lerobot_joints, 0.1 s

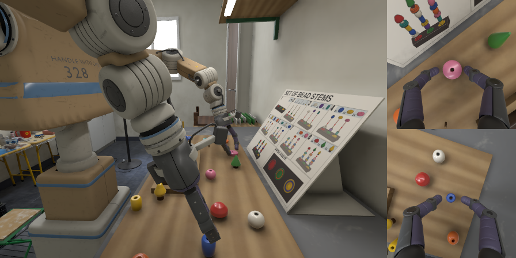R joints 104 50 -124 105 -46 -12 -144, 469 -327 81, 38 10 -92, 26 -97 1, 37, tips 0 -27 146, 0 27 147. L joints 89 5 -122 54 -40 9 -157, 576 113 37, 32 -22 -92, -57 -82 0, 49, tips 0 33 146, 0 -33 147. Torso joints 507. Base. Camera 465 -577 300, -6 97 -25, 100 6 -2
{"right_j1.pos": 104.0, "right_j2.pos": 50.1, "right_j3.pos": -124.1, "right_j4.pos": 105.0, "right_j5.pos": -46.4, "right_j6.pos": -12.4, "right_j7.pos": -144.0, "right_grip.pos": 30, "right_thumb_x.pos": 0.0, "right_thumb_y.pos": -27.1, "right_thumb_z.pos": 146.4, "right_index_x.pos": 0.0, "right_index_y.pos": 26.8, "right_index_z.pos": 146.6, "left_j1.pos": 89.5, "left_j2.pos": 5.4, "left_j3.pos": -121.6, "left_j4.pos": 53.6, "left_j5.pos": -40.4, "left_j6.pos": 8.5, "left_j7.pos": -157.2, "left_grip.pos": 39, "left_thumb_x.pos": 0.0, "left_thumb_y.pos": 32.8, "left_thumb_z.pos": 146.0, "left_index_x.pos": 0.0, "left_index_y.pos": -32.9, "left_index_z.pos": 146.8, "t1.pos": 507.2, "forward.pos": 0.0, "left.pos": 0.0, "turn_left.pos": 0.0}

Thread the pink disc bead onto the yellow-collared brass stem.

{"right_j1.pos": 104.0, "right_j2.pos": 50.1, "right_j3.pos": -124.1, "right_j4.pos": 105.0, "right_j5.pos": -46.4, "right_j6.pos": -12.4, "right_j7.pos": -144.0, "right_grip.pos": 30, "right_thumb_x.pos": 0.0, "right_thumb_y.pos": -26.6, "right_thumb_z.pos": 146.5, "right_index_x.pos": 0.0, "right_index_y.pos": 26.9, "right_index_z.pos": 146.6, "left_j1.pos": 88.4, "left_j2.pos": 5.1, "left_j3.pos": -122.0, "left_j4.pos": 52.7, "left_j5.pos": -39.5, "left_j6.pos": 8.3, "left_j7.pos": -157.5, "left_grip.pos": 32, "left_thumb_x.pos": 0.0, "left_thumb_y.pos": 28.0, "left_thumb_z.pos": 146.0, "left_index_x.pos": 0.0, "left_index_y.pos": -27.9, "left_index_z.pos": 146.8, "t1.pos": 507.3, "forward.pos": 0.1, "left.pos": 0.1, "turn_left.pos": 0.0}
